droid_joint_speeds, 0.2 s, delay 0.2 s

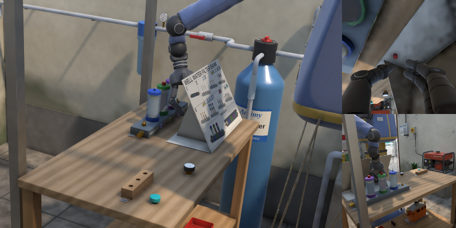R joints 90 49 -124 87 -64 27 -87, 664 -402 93, -37 26 -89, -81 -57 16, 27, tips 0 -26 177, 15 24 178, -15 24 178. Torso joints 881. Base. Camera -21 1427 798, 36 -87 -35, -91 -41 8

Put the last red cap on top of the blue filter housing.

[-0.10, 0.01, 0.06, 0.04, 0.09, -0.09, 0.19, 0.82, 0.000, 0.000, 0.000, 0.000, 0.000, 0.000, 0.000, 0.000, 0.000, 0.000, 0.000, 0.000, 0.00]
